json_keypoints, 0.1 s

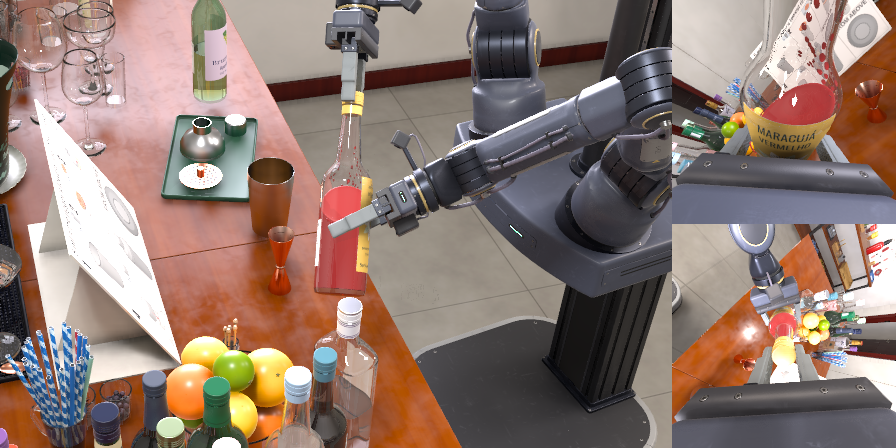R 499 -4 385, 34 60 -72, 58 47 66, 31. L 574 121 234, 90 -17 -40, -42 -59 -69, 78. Base. Camera 1232 1271 1294, -39 -68 -62, -89 45 6
{"right": {"points": [458.7, -76.3, 471.5, 484.2, -15.7, 367.9, 514.0, 8.3, 401.9]}, "left": {"points": [466.2, 141.5, 282.1, 553.7, 91.9, 200.2, 594.9, 149.7, 268.3]}, "base": [0.0, 0.0, 0.000]}

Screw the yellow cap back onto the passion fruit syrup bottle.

{"right": {"points": [457.2, -75.8, 470.1, 489.8, -4.0, 379.1, 506.9, -1.8, 389.1]}, "left": {"points": [462.8, 136.1, 279.1, 558.6, 93.0, 206.2, 589.5, 148.7, 267.5]}}
